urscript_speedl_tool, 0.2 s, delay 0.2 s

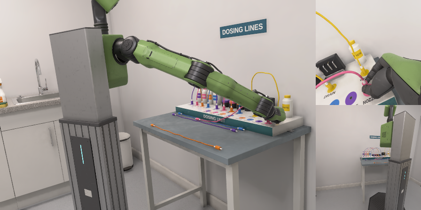R 488 351 1197, -4 58 82, 100 2 3, 1, tips 17 36 124, 17 58 126, 7 45 62, -10 43 56. Base. Camera 1220, -2 19 98, 100 9 0

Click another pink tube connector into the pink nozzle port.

speedl(in_tool([0.012, 0.004, 0.003, 0.06, 0.00, -0.01]), a=5)
rq_move(255)
set_thumb([-0.002, -0.105, 0.038])
set_index([-0.008, 0.111, 0.045])
set_middle([0.000, 0.000, 0.000])
set_ring([0.000, 0.000, 0.000])
set_base([0.000, 0.000, 0.00])
